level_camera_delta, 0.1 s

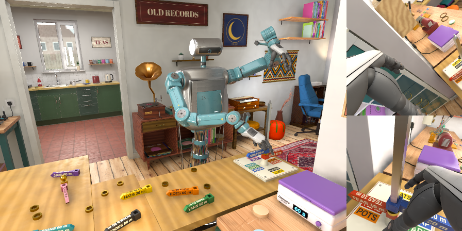R 450 453 966, 49 85 21, 40 0 -92, 65, tips 16 -10 124, 16 98 125, 6 43 74. L 594 64 1183, 0 100 0, -41 0 91, 96, tips 15 12 123, 21 -106 124, 4 -106 125. Base. Camera 559, -1 26 97, 100 3 0

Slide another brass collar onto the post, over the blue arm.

R459484485500500500484t500511501i500488493m500500500 L500500500 B500500500
